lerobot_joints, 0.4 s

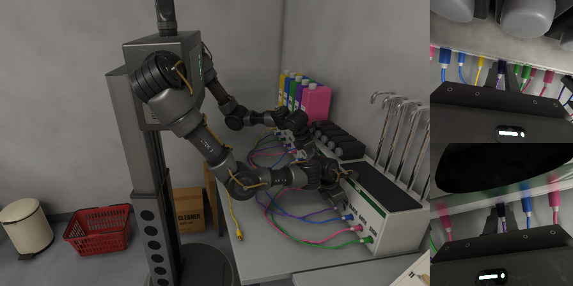R joints 29 1 -22 64 -19 -66 27, 650 -122 53, 41 9 -91, 22 -98 1, 16. L joints 27 4 -31 86 -22 -90 65, 596 113 126, 41 10 -91, 22 -97 0, 16. Torso joints 928. Base. Camera 292 -913 745, -11 88 -46, 99 9 -6
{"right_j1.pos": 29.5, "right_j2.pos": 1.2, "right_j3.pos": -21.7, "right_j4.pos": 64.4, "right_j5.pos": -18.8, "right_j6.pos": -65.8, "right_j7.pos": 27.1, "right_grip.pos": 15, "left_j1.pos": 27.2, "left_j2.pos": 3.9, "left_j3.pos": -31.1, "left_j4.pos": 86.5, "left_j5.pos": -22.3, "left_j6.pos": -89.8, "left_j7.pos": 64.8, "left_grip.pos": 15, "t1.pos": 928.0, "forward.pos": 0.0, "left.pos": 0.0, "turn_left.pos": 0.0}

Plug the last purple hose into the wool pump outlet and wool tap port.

{"right_j1.pos": 29.1, "right_j2.pos": 1.2, "right_j3.pos": -21.5, "right_j4.pos": 65.5, "right_j5.pos": -19.1, "right_j6.pos": -66.5, "right_j7.pos": 27.2, "right_grip.pos": 24, "left_j1.pos": 27.2, "left_j2.pos": 4.1, "left_j3.pos": -31.3, "left_j4.pos": 87.1, "left_j5.pos": -22.3, "left_j6.pos": -90.1, "left_j7.pos": 64.9, "left_grip.pos": 28, "t1.pos": 927.9, "forward.pos": -0.4, "left.pos": 0.0, "turn_left.pos": 0.0}
